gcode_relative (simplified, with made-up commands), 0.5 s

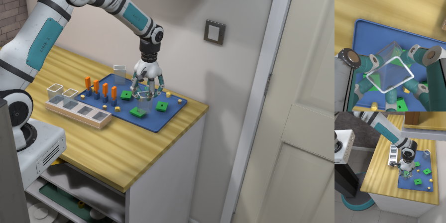R 611 -164 128, -1 3 -100, 72 69 1, 40, tips 0 -29 146, 35 -11 146, 15 23 146, -15 23 146, -32 -10 146. Base. Camera -540 -639 894, 79 26 -56, 36 -93 8

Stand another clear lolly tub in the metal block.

G91 G1 X-37.0 Y89.5 Z8.7 A4.8 B-0.2 C18.2 S25.2
M100 (middle) 1.2 -0.2 0.0
M100 (ring) -1.2 -0.2 0.0
